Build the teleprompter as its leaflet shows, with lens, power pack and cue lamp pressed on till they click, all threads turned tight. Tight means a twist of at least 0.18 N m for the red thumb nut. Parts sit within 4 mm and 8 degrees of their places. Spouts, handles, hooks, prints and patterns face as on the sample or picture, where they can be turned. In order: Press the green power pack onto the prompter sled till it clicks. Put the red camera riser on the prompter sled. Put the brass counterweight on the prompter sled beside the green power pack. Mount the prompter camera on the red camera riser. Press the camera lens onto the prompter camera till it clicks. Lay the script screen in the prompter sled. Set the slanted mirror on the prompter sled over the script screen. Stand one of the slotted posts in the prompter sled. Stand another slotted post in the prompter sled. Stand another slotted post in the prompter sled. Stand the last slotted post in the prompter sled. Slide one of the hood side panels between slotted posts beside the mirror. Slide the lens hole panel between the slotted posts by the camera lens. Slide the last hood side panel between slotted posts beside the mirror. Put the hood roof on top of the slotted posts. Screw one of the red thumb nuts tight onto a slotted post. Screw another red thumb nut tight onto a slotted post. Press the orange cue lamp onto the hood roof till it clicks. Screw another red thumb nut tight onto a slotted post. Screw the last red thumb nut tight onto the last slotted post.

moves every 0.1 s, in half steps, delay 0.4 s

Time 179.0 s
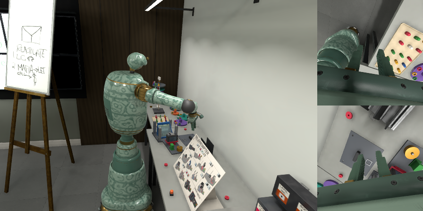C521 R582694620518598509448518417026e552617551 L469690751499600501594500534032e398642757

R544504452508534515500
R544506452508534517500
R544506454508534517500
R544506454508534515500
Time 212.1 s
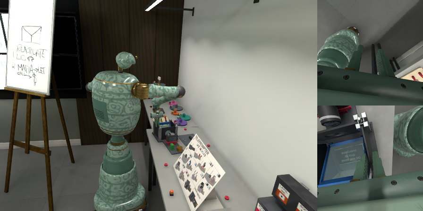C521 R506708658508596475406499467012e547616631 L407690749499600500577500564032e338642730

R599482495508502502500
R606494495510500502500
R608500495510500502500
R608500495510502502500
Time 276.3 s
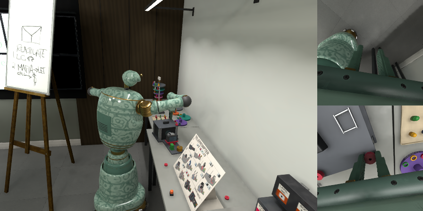C521 R537701688500600499489501599026e559631622 L407726749499600500577501564032e338656741

R500500500500388498500
R500498500500388500500
R498498498500388500500
R498500498500388500500
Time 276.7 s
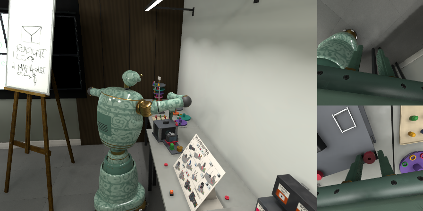C521 R537702689499600500461500592034e559634621 L407726749499600500577501564032e338656741

R500500500500388498500
R500500500500388498500
R500500500500388500500
R498500500500388500500
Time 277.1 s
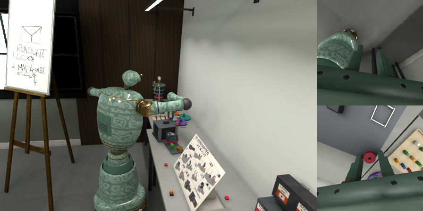C521 R538701688500600500406500535034e560640620 L407726749499600500577501564032e338656741

R498500500500388498500
R500498498500388498500
R500498498500386498500e498532502
R500500500500388500500
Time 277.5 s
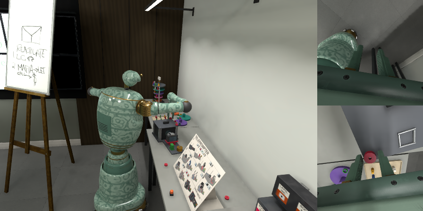C521 R538702689499600500410499456034e560645620 L407726749499600500577501564032e338656741

R498500500500388500500
R498500500500388498500
R500500500500388498500
R500500500500388500500
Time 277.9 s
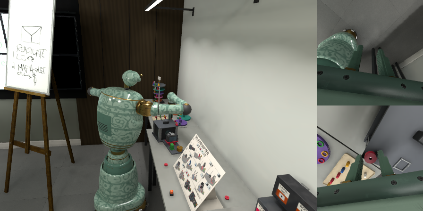C521 R538701688500600500462500407034e560650620 L407726749499600500577501564032e338656741

R500498498500394500500
R498498498500426500500
R498500500500458500480
R500500500500482500500
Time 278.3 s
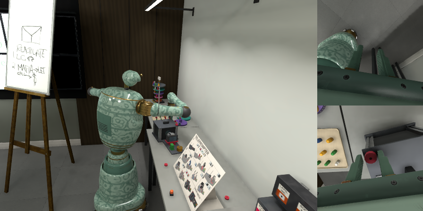C521 R537702689500600500542500409034e559655621 L407726749499600500577501564032e338656741

R500500500502494500500
hold
hold
R500500500500544500500
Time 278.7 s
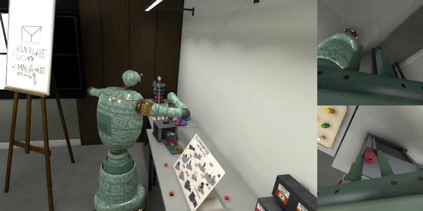C521 R538701688500600499584500446023e559659621 L407726749499600500577501564032e338656741

R500500500500588500500e504484499
R500500500500606500500
R500500500500606500500
R500500500500608500500
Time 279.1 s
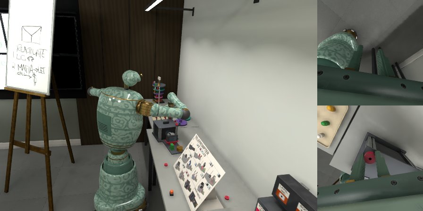C521 R538701688500600499585500448023e559659621 L407726749499600500577501564032e338656741

R500500500500608500500
R500500500500606500500
R500500502500606500500
R500500502500608500500
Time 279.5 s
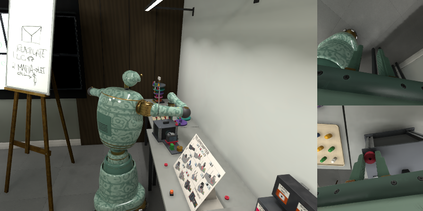C521 R538701688500600499523499403023e560653620 L407726749499600500577501564032e338656741

R500500502502608500500
R500500502502608500500
R500500502502608500500
R500500502502606500500
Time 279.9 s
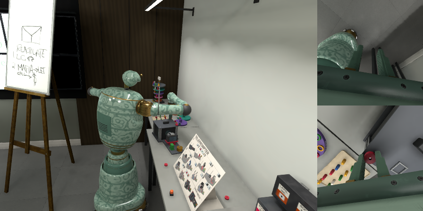C521 R538701688500600499456499410023e560649620 L407726749499600500577501564032e338656741

R500500502502606500500
R500500502502608500500
R500500502502608500500
R500500502502606500500
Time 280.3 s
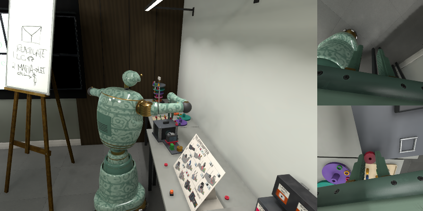C521 R538702688500600499403500477023e560642620 L407726749499600500577501564032e338656741

R500500502502608500500
R500500502502608500500
R500500502502606500500
R500500502502606500500
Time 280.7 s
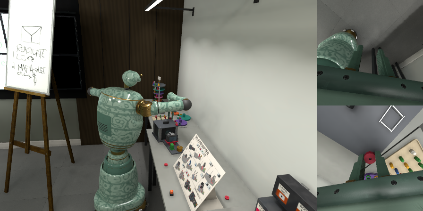C521 R538702688500600499410500544023e560638621 L407726749499600500577501564032e338656741

R500500502502600500511
R500500502502566500500
R500500502502522500500
R500498500502462500500
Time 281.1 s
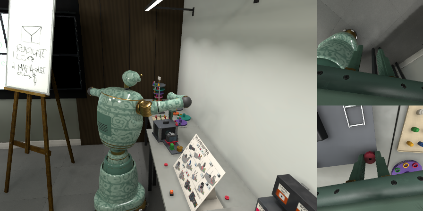C521 R538702688500600499477501597023e559631622 L407726749499600500577501564032e338656741

R498498498500414500500
R498500498500392498500
R500500500500388498500
R500500500500386500500
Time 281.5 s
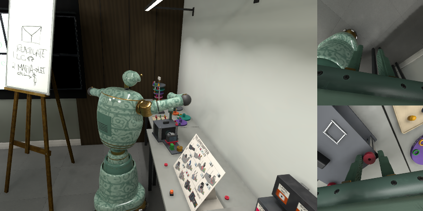C521 R538702689500600499515501599034e558629622 L407726749499600500577501564032e338656741

R500500498500386500500
R500500498500388500500
R498498500500388498500
R498498500500386498500
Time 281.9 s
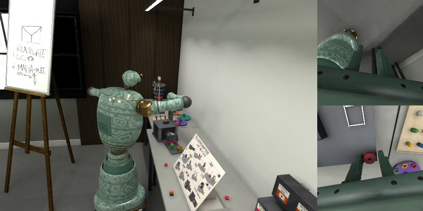C521 R538702689500600500439500579034e560636621 L407726749499600500577501564032e338656741

R500500500500386500500
R500500500500386500500e500534500
R498500500500388498500
R498500498500388498500
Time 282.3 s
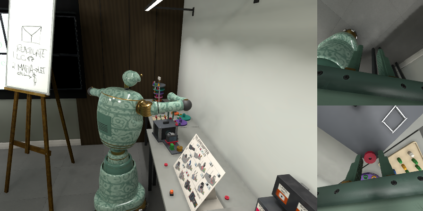C521 R537701689500600500400500509034e560641620 L407726749499600500577501564032e338656741

R500500498500386500500
R500498500500386500500
R500498500500386498500
R498500500500388498500
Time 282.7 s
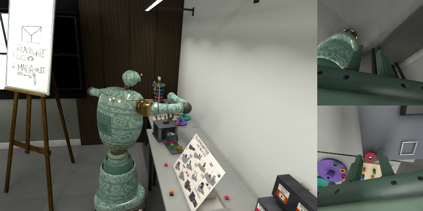C521 R538702689500600500419500441034e560646620 L407726749499600500577501564032e338656741

R498500500500388498500
R500500500500388500500
R500500498500386500500
R500500498500386500500e493536503
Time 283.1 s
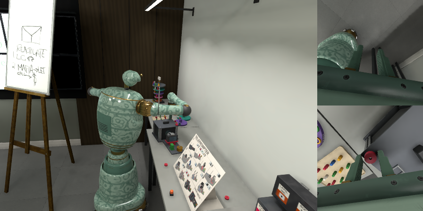C521 R538701689500600500489500401034e560652620 L407726749499600500577501564032e338656741

R500498500500388498500
R500498500500388498500
R498500500500388500500
R498500498500386500500
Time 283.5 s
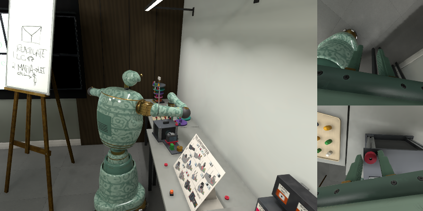C521 R538702689500600499566500425034e559657621 L407726749499600500577501564032e338656741

R500500498500386500500
R500500500500386500500e488538508
R498500500500394500500
R498500500500424500500
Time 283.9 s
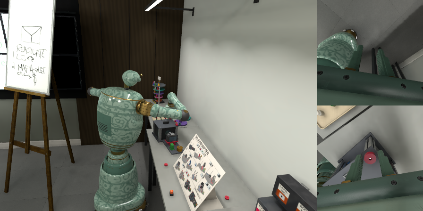C521 R537702689500600499600500497034e558664622 L407726749499600500577501564032e338656741

R500498500500458500479
R500498498500482500500
hold
hold
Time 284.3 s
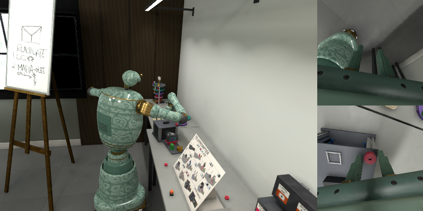C521 R537702689500600500571501571034e555671623 L407726749499600500577501564032e338656741

hold
hold
hold
R500500500500542500500
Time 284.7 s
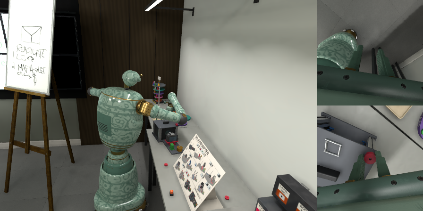C521 R537702689499600499555501583024e555672624 L407726749499600500577501564032e338656741

R500500500500586500500
R500500498500606500500e510474492
R500500498500606500500
R500500498500606500500
R500500498500608500500
R498500500500608500500
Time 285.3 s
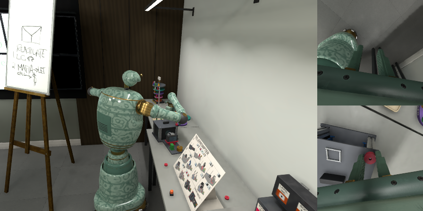C521 R537702689499600500583501556024e556668623 L407726749499600500577501564032e338656741

R498500500500606500500
R498500500500606502500
R498500500500606502500e505478497
R498500500500606502500
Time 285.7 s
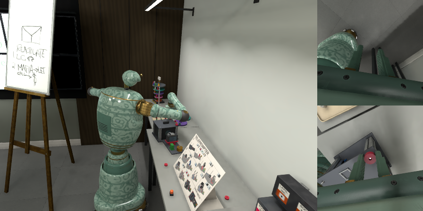C521 R538702689500600500600500491024e558663621 L407726749499600500577501564032e338656741

R498500500500606502500
R498500500500606502500
R498500500500608502500
R498500500502606502500
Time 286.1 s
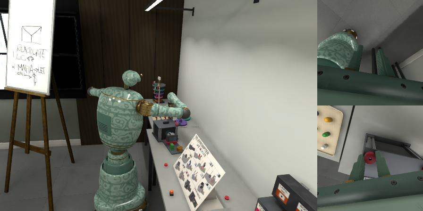C521 R538702688500600500557500418024e560656621 L407726749499600500577501564032e338656741

R498500502502606502500
R498500502502606502500
R498500502502606502500
R498500502502606502500
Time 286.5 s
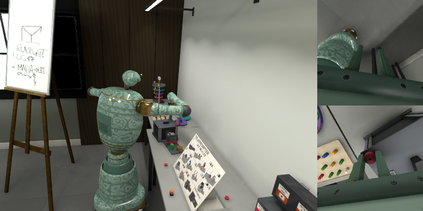C521 R538702688501600499483499402024e560650620 L407726749499600500577501564032e338656741

R498500502502606500500
R498500502502606500500
R500500502502602500500
R500500502502584500500
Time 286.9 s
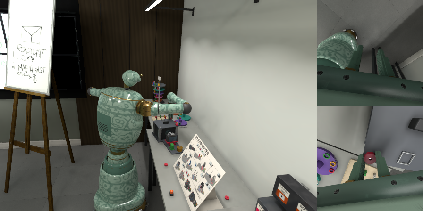C521 R538702688500600499419499442024e560644620 L407726749499600500577501564032e338656741

R500500502502566500500
R500500502502556500500
R500500502502552500500
R500500502502542500500
